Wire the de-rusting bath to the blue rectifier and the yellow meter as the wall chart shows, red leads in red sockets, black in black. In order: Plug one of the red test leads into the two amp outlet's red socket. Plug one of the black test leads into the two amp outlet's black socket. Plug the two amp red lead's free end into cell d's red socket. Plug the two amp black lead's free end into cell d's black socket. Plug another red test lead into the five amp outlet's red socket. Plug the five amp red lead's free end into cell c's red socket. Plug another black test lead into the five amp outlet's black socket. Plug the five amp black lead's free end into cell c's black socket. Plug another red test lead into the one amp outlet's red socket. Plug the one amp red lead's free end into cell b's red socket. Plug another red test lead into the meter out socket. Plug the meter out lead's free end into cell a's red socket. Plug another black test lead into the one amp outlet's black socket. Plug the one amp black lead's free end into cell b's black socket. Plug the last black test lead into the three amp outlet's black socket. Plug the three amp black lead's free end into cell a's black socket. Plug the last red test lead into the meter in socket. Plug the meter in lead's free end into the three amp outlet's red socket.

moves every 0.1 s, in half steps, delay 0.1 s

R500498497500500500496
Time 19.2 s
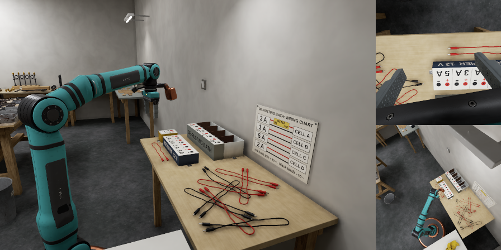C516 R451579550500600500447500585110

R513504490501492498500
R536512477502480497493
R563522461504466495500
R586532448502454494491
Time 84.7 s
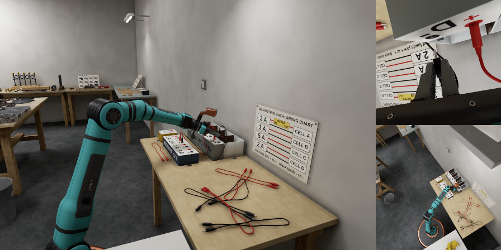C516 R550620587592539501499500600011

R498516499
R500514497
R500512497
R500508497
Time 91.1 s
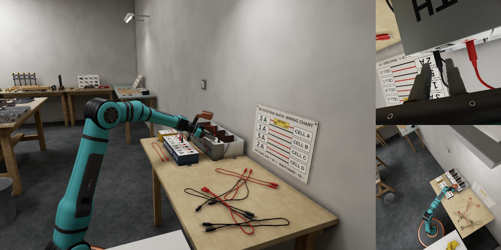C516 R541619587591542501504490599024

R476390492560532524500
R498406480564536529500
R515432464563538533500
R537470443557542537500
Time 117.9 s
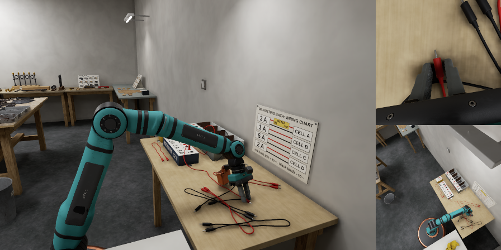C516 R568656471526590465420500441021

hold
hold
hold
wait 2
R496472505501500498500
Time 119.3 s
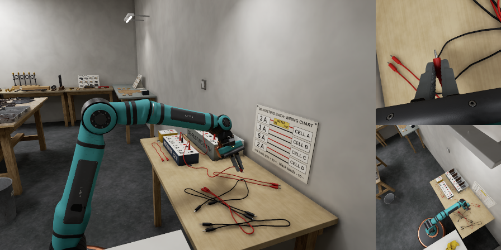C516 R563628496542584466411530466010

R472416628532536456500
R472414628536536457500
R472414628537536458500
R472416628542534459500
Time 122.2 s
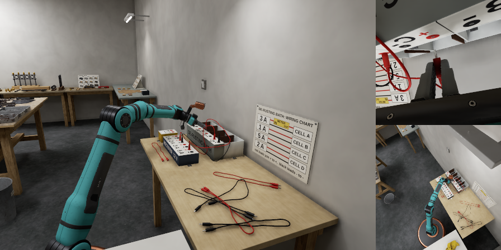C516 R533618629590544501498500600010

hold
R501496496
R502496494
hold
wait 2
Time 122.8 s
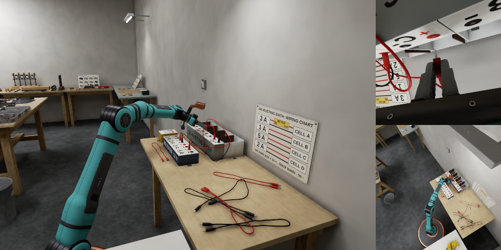C516 R534618629590544501498500600010

R503506500500500503500
R507516501
R507520501500500503500
R503518500
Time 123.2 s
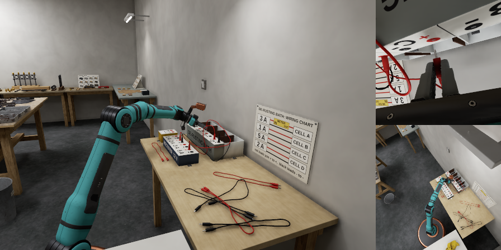C516 R535620629589545501498500600010

R500512497
R500510497
R500508497
R500506497
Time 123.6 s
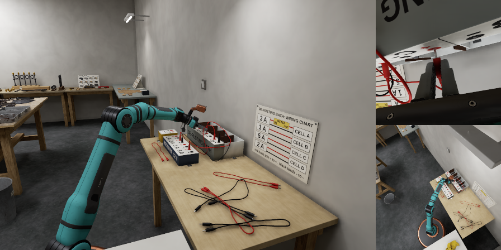C516 R535623629589545501498500600010

hold
hold
hold
R500504497
R500512497
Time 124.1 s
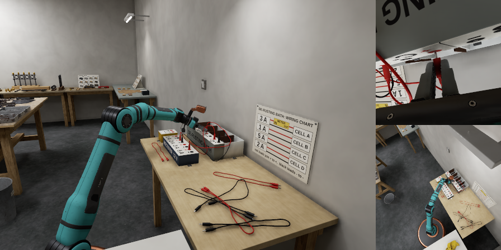C516 R535624629589545501498500600010

R500520497
R501524498
R501524498
R501524498
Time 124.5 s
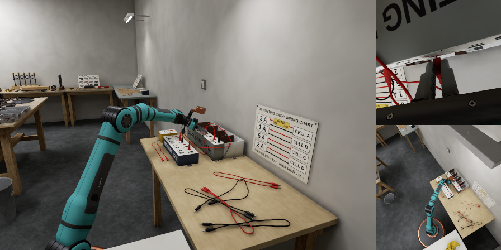C516 R535627629590544502498500600010

hold
R501514498
R501508498
R502500497
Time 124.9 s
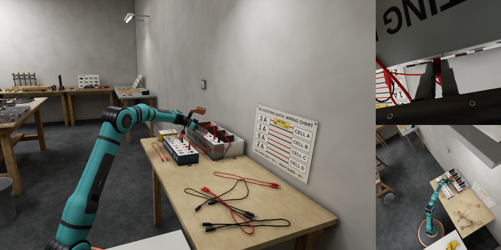C516 R535627629590544502498500600010

R502496497
hold
R500494497
hold
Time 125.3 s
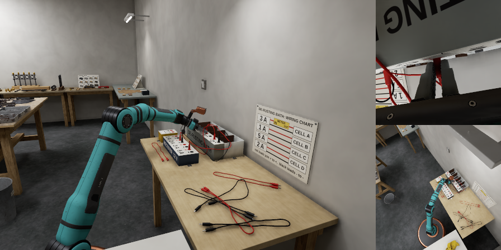C516 R535627629589545501498500600010

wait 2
R500496497500500500514
R497496498
R475492496
R451478498
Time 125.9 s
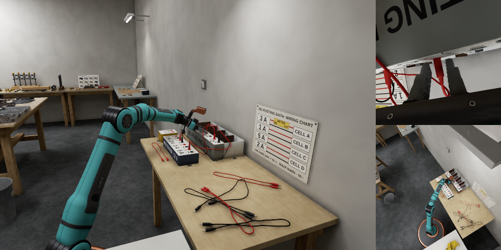C516 R534627629589546501499500600024

R440440496
R444406494499500502500
R459376484496500505500
R476366466493500509500
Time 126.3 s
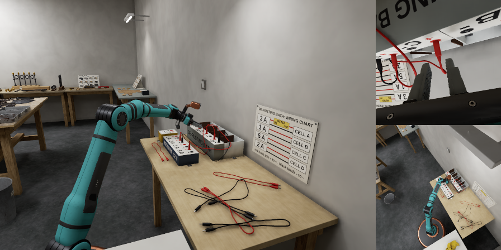C516 R523612628589546501498501600024

R490396421482502517500
R500440376473504522500
R508486347468504525500
R512510337468506528500
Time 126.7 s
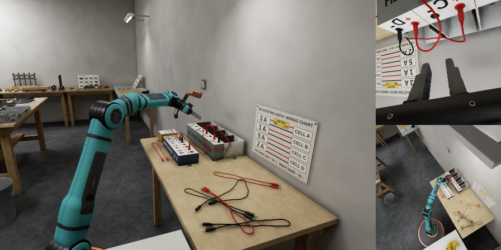C516 R523599613583555493499514599024

R513524336470506530500
R512528335471506531500
R512528335473506532500
R511526336473508535500
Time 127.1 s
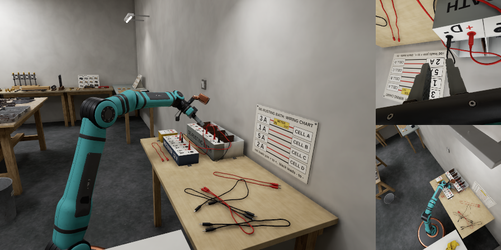C516 R525604579569568477497534594024

R511526336476508534500
R511528336477506536500
R509526335482506537500
R511526336483506538500
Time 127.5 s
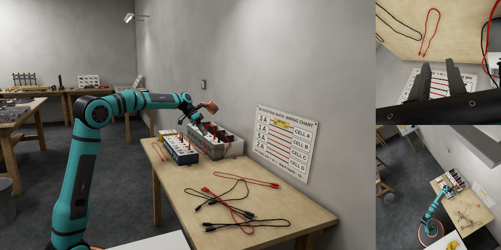C516 R527609548551578464491546588024

R509526338485508539500
R509526338489508540500
R508526339491508541500
R508526339495508542500
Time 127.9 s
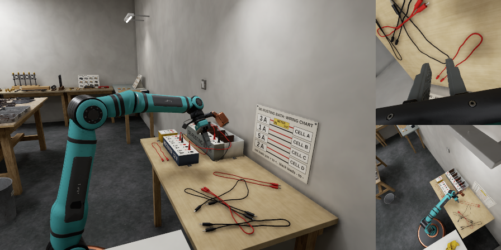C516 R529614522532585457483549585024

R507526341498508542500
R509524342502510540500
R509524342505510539500
R510526343508510539500
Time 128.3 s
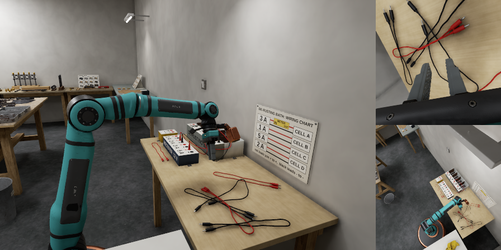C516 R530619489503590457474542587024

R509526345512508540500
R508524347516508538500
R508524347519510535500
R509524348523510533497
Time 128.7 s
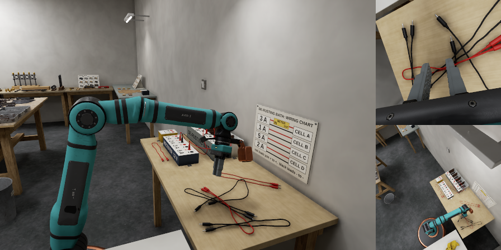C516 R532624460478592467470526592024

R508526352524510531500
R504532358526508528500
R491550381522506520500
R479564410517504513500
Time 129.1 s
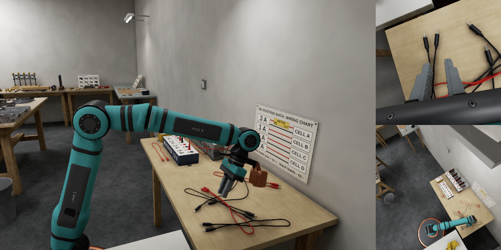C516 R533630437461590482472507596021

R472564448509502507500
R475552473
R483528492
R491510498
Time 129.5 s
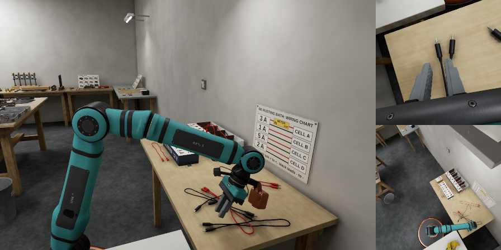C516 R529642427456589489474499596021

R497500500
hold
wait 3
R498496503
R496498505
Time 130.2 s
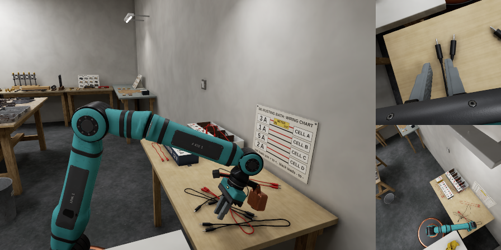C516 R529642427457589488474500596021

hold
hold
hold
R487518497
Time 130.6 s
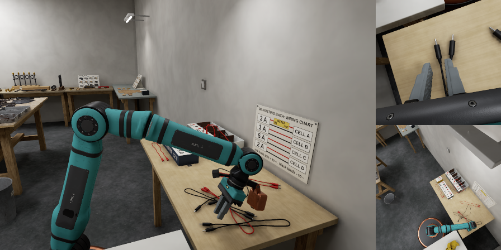C516 R528642427457589488473500596021

R475538493
R469552491
R469552491
R475546493
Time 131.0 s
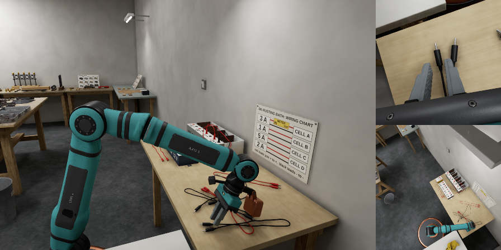C516 R524651426457589488473500596021

R478536496
R487520497
R493508499
hold
